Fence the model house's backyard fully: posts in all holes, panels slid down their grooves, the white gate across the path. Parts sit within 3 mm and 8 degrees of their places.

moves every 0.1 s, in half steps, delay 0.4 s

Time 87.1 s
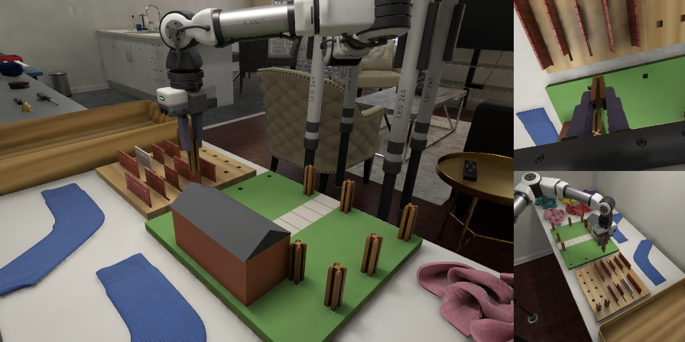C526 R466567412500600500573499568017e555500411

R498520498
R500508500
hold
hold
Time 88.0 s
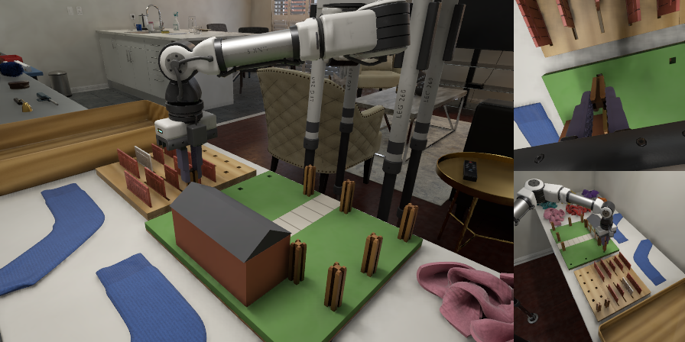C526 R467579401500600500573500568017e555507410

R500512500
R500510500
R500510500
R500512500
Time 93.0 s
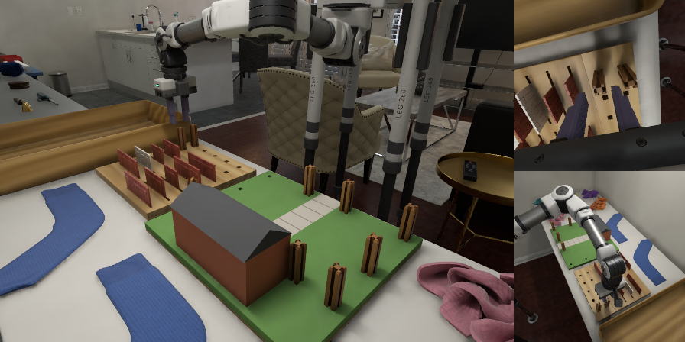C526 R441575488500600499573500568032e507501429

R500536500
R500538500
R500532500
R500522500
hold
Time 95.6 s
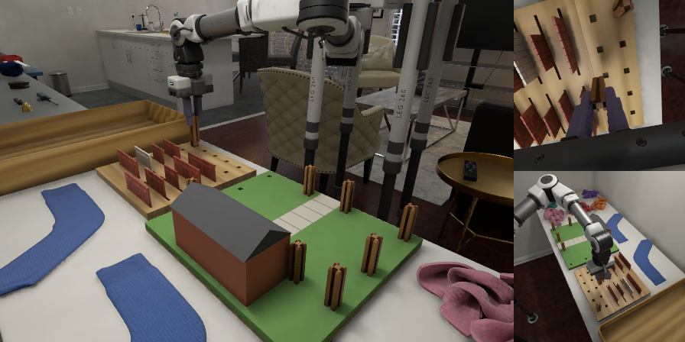C526 R458570466500600500573500568017e529497418

R569504409
R566508413
R562514418
R550524431
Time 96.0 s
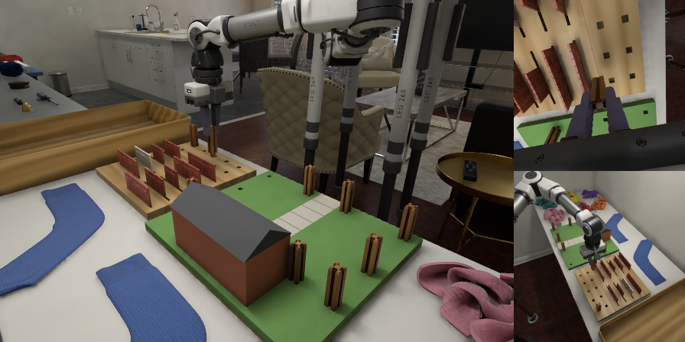C526 R473571447500600500573500568017e552497412

R536530450
R519530472
R507524489
R500514498
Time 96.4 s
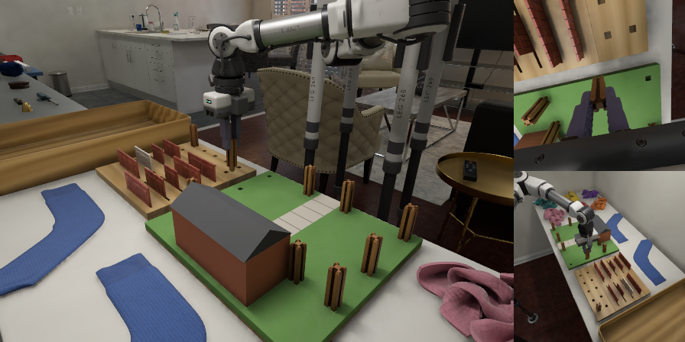C526 R486573429500600500573500568017e572499412

hold
hold
hold
R500500500
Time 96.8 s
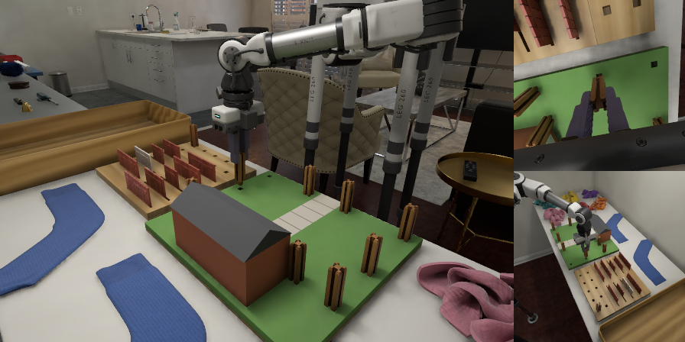C526 R490579424500600500573500568017e578502412

R500504500
R500508500
R500512500
R500512500
R500512500
R500510502
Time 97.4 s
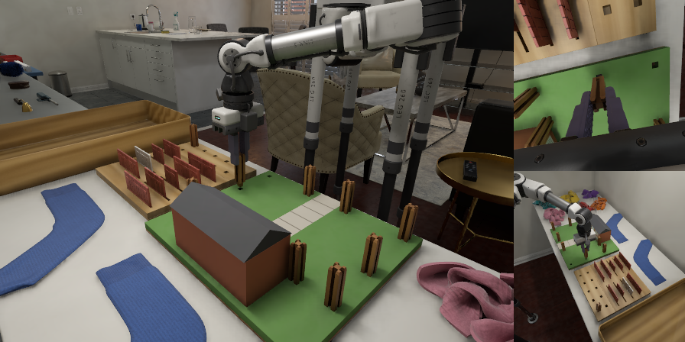C526 R490579424500600500573500568017e577503412

R500510502
R500512500
R500512500
R500508500
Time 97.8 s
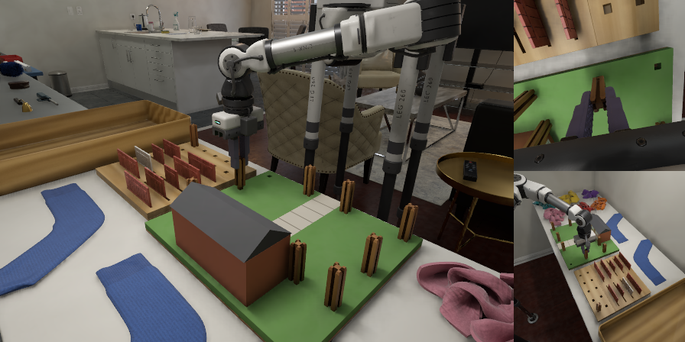C526 R490582424500600500573500568017e577504412

hold
R500502500
hold
hold
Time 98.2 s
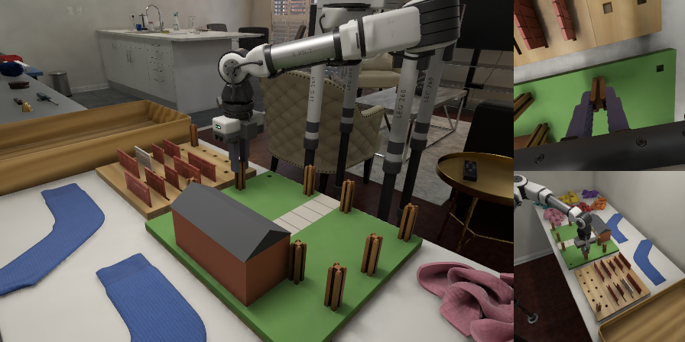C526 R490584424501600500573500568017e577505411

R500502500500500500515
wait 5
R500492500
R500478500
R498462502
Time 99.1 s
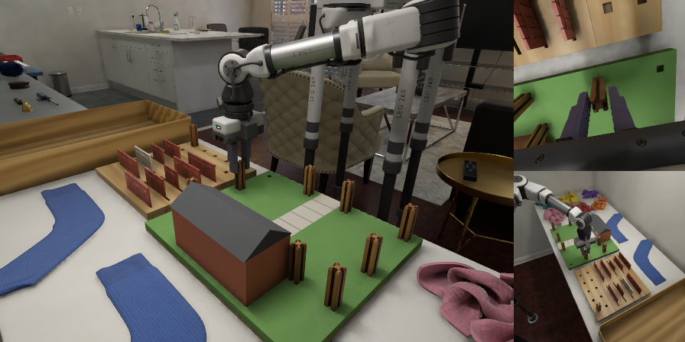C526 R490584424501600500573500568032e577505411

R495450509
R485452528
R470464555
R457480578
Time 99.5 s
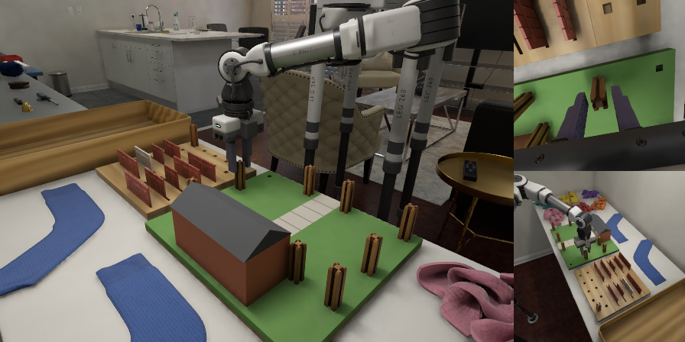C526 R490583424500600500573500568032e577504411

R452490589
R449496593
R449498593
R449498593
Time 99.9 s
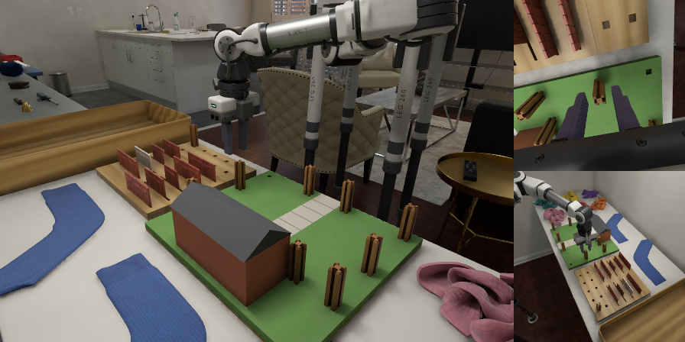C526 R487573430500600500573500568032e574499412

R449498593
R449498593
R449498593
R447498593
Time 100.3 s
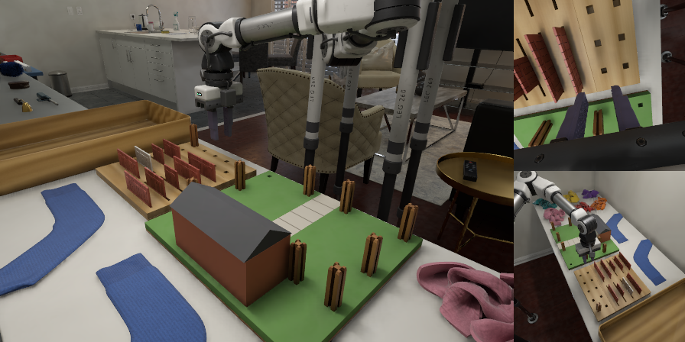C526 R477572446500600499573500568032e556497412

R447498593
R449500591
R454500585
R460506572
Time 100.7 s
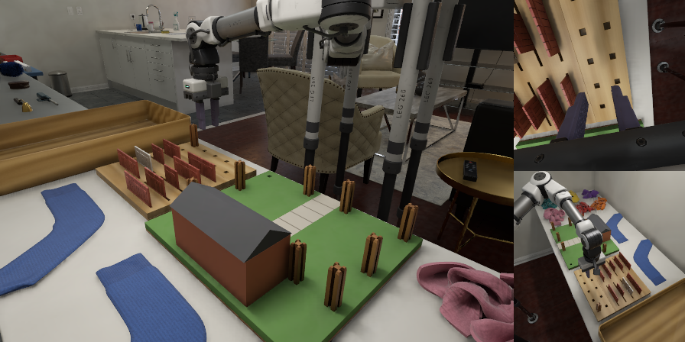C526 R467571466501600499573500569032e536496416

R469512557
R480518538
R488518521
R495514507
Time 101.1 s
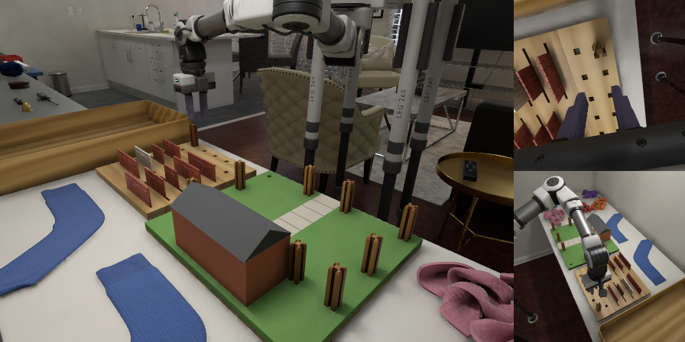C526 R455571487500600499573500569032e517496424

hold
hold
R500500500
hold
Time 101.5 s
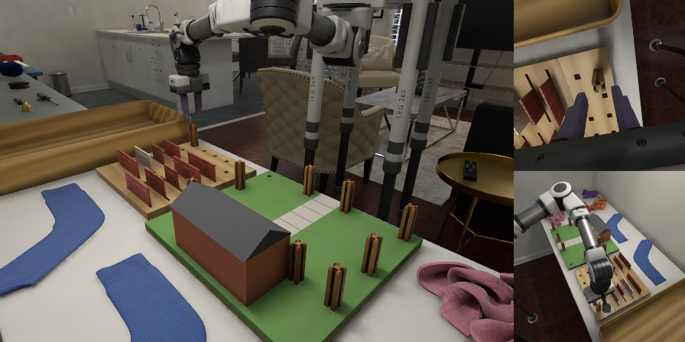C526 R450574496500600499573500569032e508498430

R500508500
R500518500
R500530500
R500538500
R500536500
